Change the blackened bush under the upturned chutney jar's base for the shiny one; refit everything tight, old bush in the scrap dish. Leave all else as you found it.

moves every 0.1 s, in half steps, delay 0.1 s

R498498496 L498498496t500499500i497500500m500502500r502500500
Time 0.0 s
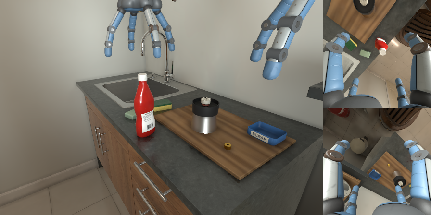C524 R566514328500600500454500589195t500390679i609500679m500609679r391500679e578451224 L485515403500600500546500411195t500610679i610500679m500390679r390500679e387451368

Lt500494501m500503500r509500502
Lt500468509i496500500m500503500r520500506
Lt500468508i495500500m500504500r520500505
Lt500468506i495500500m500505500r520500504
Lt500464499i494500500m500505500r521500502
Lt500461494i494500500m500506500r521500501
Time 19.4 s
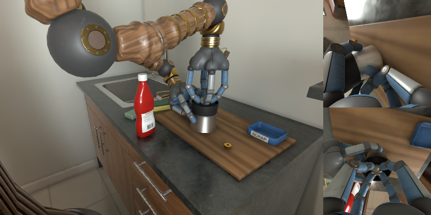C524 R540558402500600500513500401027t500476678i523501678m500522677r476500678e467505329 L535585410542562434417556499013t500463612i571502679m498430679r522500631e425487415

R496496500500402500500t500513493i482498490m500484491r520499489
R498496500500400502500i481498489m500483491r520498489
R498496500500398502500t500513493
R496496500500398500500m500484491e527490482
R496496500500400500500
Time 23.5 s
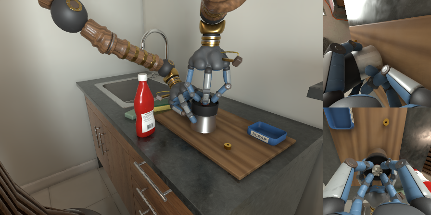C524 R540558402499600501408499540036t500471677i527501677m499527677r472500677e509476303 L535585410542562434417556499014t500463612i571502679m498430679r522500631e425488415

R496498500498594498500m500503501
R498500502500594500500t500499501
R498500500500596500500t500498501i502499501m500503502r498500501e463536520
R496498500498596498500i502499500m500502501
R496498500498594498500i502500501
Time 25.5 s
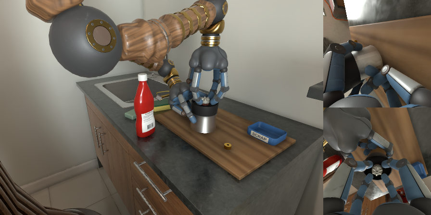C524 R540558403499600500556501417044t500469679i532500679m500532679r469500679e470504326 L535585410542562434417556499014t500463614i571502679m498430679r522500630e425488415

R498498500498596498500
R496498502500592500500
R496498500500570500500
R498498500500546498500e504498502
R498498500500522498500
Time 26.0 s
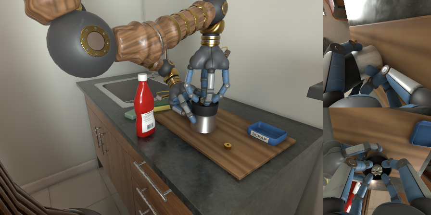C524 R540558402499600500490500401044t500469679i532500679m500532679r469500679e467505330 L535585410542562434417556499013t500463613i571502679m498430679r522500631e425488415

hold
R498498500500500500500
hold
Rt500503500i496500500m500498500r502500500
R496498500500498500500t500509500i491500500m500492500r508500500
R496498500500496500500t500512500i487500500m500489500r512500500
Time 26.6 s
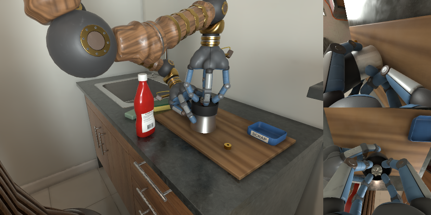C524 R540558402500600500484500401042t500470679i530500679m500531679r470500679e467505329 L535585410542562434417556499013t500463613i571502679m498430679r522500631e425488415

R496500500t500511500i488500499m500488500r512500500
R496502500500490500500t500500499i493500499m500495500r506500500
R496502500500456500500t500506497i493499496m500494497r506500497
R498504500500422500500t500512493i484499491m500486491r515500491
R498502500500406500500t500519490i476499485m500478486r523501485
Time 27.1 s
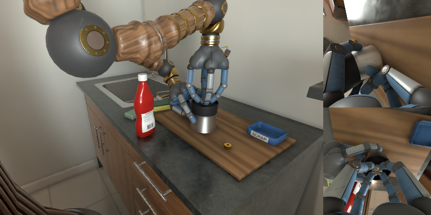C524 R540557402500600500500500400029t500475680i523501681m500524680r476499681e467505329 L535585410542562434417556499013t500463612i571502679m498430679r522500631e425488415

R496500500500402500500t500519490i475499485m501477486r525501485e521492485
R496500500500402500500
R496500498500404500500i476498486r524501486
R496500500500404500500e525490484
R498500500500402500500
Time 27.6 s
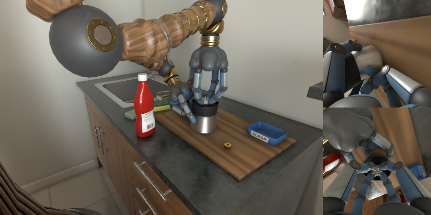C524 R540558402500600500579500439027t500477679i522501679m500523678r477499679e471504325 L535585410542562434417556499013t500463614i571502679m498430679r522500630e425488415

R498500498500404500500
R498500500500404500500e533486480
R498500500500404500500
R498498498500404500500i476497486r524501486
R498498500500404500500e542476477
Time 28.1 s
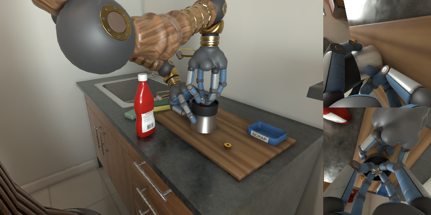C524 R539558402500600500596500528027t500477679i522501679m500524678r477499679e478501319 L535585410542562434417556499013t500463613i571502679m498430679r522500631e425488415

R498500500500404500500
R498500500500404500500
R498498500500404500500e548470477
R498500500500404500500
R498500500500404500500
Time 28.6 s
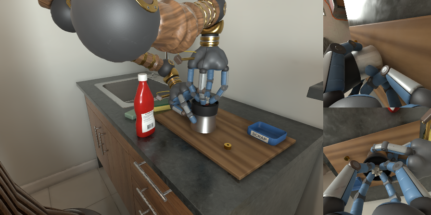C524 R539558402500600500535500594027t500478679i522501679m500524679r477500679e488495312 L535585410542562434417556499013t500463612i571502679m498430679r522500631e425487415

R498498500500404502500e553460479
R498498502500404502500
R498500502500404500500
R498498500502402500500
R498498500502402500500t500517491i476496486m500477487r524501486
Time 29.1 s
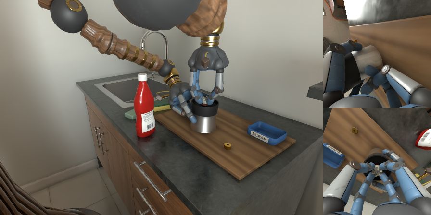C524 R540558402500600500438500579027t500478679i522501679m500524678r477500679e503482304 L535585410542562434417556499014t500463613i571502679m498430679r522500630e425488415

R498500502500404500500e548448495
R498498502500404500500
R498498502500404502500
R498498502500404502500
R498498502500404500500
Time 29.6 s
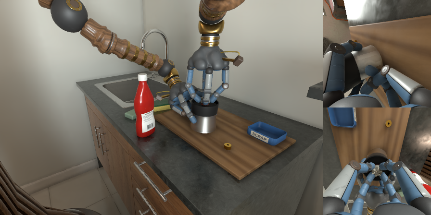C524 R540558402500600500400500506027t500478679i522501679m500524678r477500679e513471303 L535585410542562434417556499013t500463613i571502679m498430679r522500630e425487415

R496498500500404500500
R496498500500408502500
R498498502500428502500
R498500502502452500500
R496498500502476500500
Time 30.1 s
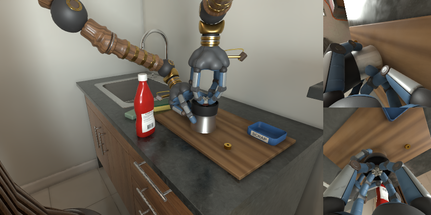C524 R540558402500600500433500426027t500478679i522500679m500524678r477500679e522459303 L535585410542562434417556499013t500463613i571502679m498430679r522500631e425487415

hold
hold
hold
R498498502498502500500t500513493i482498490m499483491r519500490
R498496502498504500500t500504498i494499497m500494497r507500497
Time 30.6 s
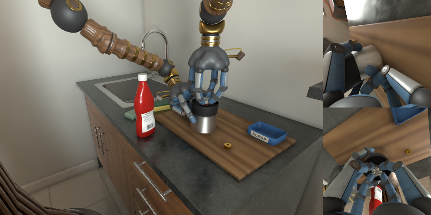C524 R540558402500600501438500422027t500477679i522500679m500524678r477500679e522459303 L535585409542562434417556499013t500463612i571502679m498430679r522500631e425488415

R498496502500504500500t500499500i501500500m500501500r499500500
R498496502500510500500t500499500i501500500m500501500r499500500
R496498500500544500500t500498500i501500500m500502500r498500500
R496498502500580500500t500498499i502500499m500502499r498500499
R496498502500594500500t500494499i507500499m500505499r495499499e474540502
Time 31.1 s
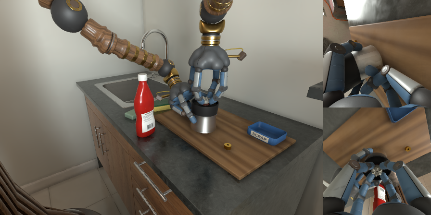C524 R540557402499600500420500440032t500475680i524500680m500526679r474501680e519463303 L535585410542562434417556499014t500463614i571502679m498430679r522500630e425487415

R496498502500596498500t500493499i510500499m500506500r493499499
R496498502498596498500t500495500i507500500r495500500
R496498500498596500500
R498500500500596500500
R498500502500596498500
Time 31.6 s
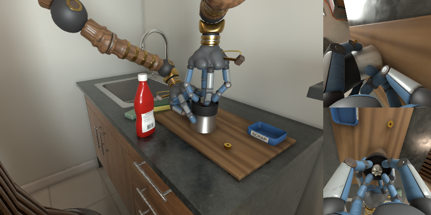C524 R539557402499600500402499519044t500468679i532500679m500532678r468500679e511473303 L535585410542562434417556499013t500463613i571502679m498430679r522500631e425488415

R496500502498596498500
R496498500498594500500
R496498500500594500500
R498500500500596498500i499500500e463536522
R498500502498596498500
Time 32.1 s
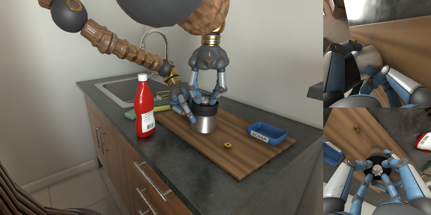C524 R540557402499600501457499590044t500468679i532500679m500532679r468500679e499486306 L535585410542562434417556499013t500463612i571502679m498430679r522500631e425488415

R498498502498596498500
R496498502500596500500
R496498500500594500500e464526528
R496500500498594498500
R496500500498596498500
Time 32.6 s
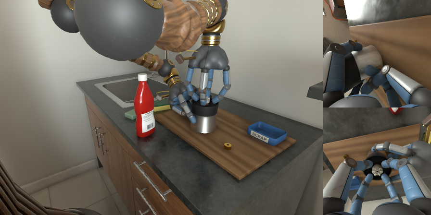C524 R540557402499600500554500584044t500468679i531500679m500532679r468500679e484497314 L535585410542562434417556499013t500463613i571502679m498430679r522500630e425488415

R496498502500596498500e470518528
R498498502500596498500
R498498500500596500500
R496498500500594500500e480510525
R496498500498594498500
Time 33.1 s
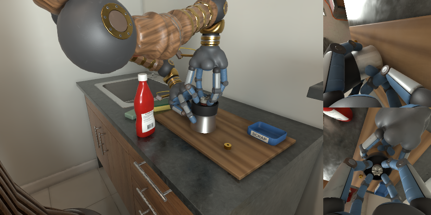C524 R540557402499600501600501506044t500468679i531500679m500532679r468500679e475502321 L535585410542562434417556499013t500463614i571502679m498430679r522500630e425488415

R498498500498596498500
R496500502500596500500e487504519
R498498502500596498500
R498498500500596498500
R496498500500596500500
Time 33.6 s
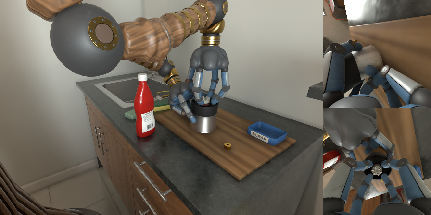C524 R540557402500600500564500423044t500468679i531500679m500532679r468500679e469504327 L535585410542562434417556499013t500463613i571502679m498430679r522500631e425487415

R496498500498596500500e497502514
R496500500498590500500
R498498502500570498500
R498498502500546498500
R498498500500524498500
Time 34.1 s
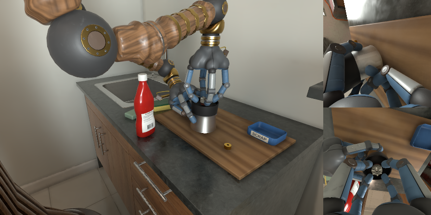C524 R539557402499600500494500400044t500468679i531500679m500532679r468500679e467505329 L535585410542562434417556499013t500463612i571502679m498430679r522500631e425488415

hold
hold
R498498500500496500500t500503500i497500500m500498500r503500500
Rt500509500i492500500m500492500r508500500
R498498500500496500500t500512500i488500500m500489500r512500500
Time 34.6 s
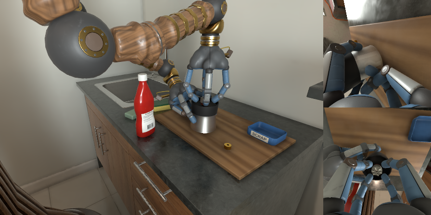C524 R540557402500600500485500401042t500469679i530500679m500531679r469500679e466505330 L535585410542562434417556499014t500463614i571502679m498430679r522500630e425488415

R498500502500490500500t500512500i488500500m500488500r512500500
R496500500500458500500t500501499i498500499m500499499r502500499
R496500500500422500500t500506495i492500494m500492494r509499493e519492489
R498502500500404500500t500512491i483499488m500483488r518499488
R498500498500402500500t500516491i479499487m500479487r521499487
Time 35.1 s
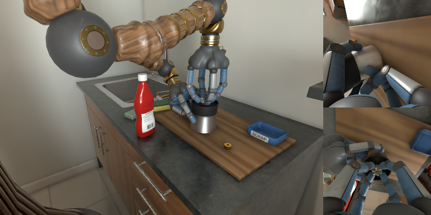C524 R540558403500600500517500401029t500476679i523500679m500525679r476500679e468505328 L535585410542562434417556499013t500463613i571502679m498430679r522500631e425488415

R496496498500404500500t500515492m500481489r521500488e523492485
R496496500500404500500i481500489
R498496500500404500500t500514492
R498496498500404500500r520499489e529488482
R498496498500404500500
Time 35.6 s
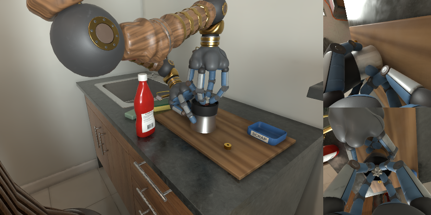C524 R540558403500600500593500464026t500477678i522500678m500523677r477501678e473503323 L535585410542562434417556499013t500463612i571502679m498430679r522500631e425488415

R498496498500404500500
R498496500500404500500e535482478
R498496500500404500500
R498496498500404500500
R500496498500404500500e546476475
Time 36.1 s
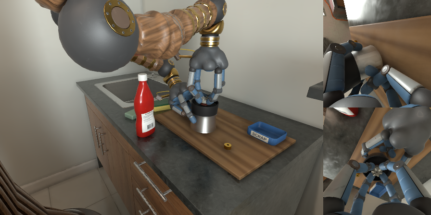C524 R539558403500600500589500546026t500477678i522500678m500523677r477501677e479500318 L535585410542562434417556499014t500463614i571502679m498430679r522500630e425487415

R500496500500404500500
R500496500500404500500
R498496500500404500500e550464477
R498496500500406500500
R500496500500406500500
